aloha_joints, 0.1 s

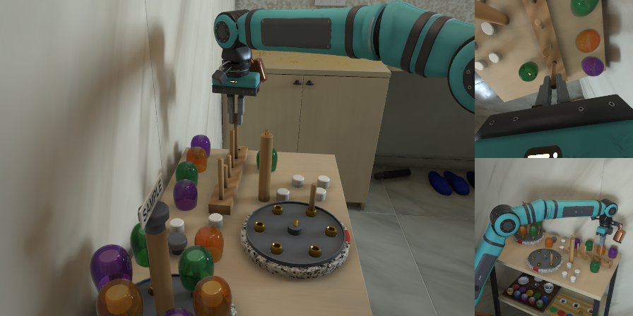R joints 44 24 73 0 83 57, 665 -574 921, 0 0 -100, 98 -19 0, 11. Camera 620 371 1316, 4 -88 -47, -100 -4 0
[0.760, 0.412, 1.273, 0.004, 1.454, 1.003, 0.10]

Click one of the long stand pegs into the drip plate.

[0.777, 0.352, 1.297, 0.005, 1.490, 0.986, 0.00]
